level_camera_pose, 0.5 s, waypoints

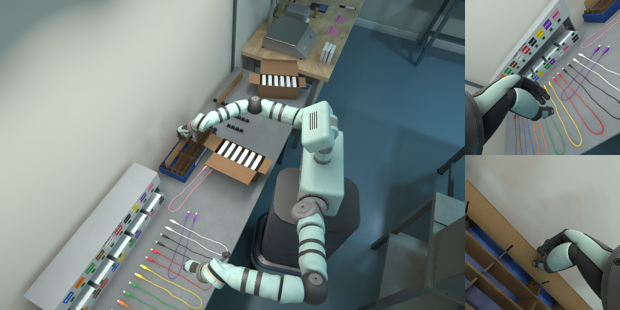R -223 1234 977, -10 100 2, -92 -10 39, 0, tips 12 33 104, 20 44 105, 5 44 105. L -101 1126 280, 0 100 0, 93 0 -37, 13, tips 13 -27 105, 20 -53 105, 6 -53 106. Base. Camera 1348, 3 81 58, 100 -3 0
R444808494490600502408490539000t500500500i500500500m500500500 L475781320500600500593500463013t500500500i500500500m500500500 B500500500

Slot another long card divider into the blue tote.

R444813494490600502409490539000t500509497i499496498m499495497 L475781320500600500593500463014
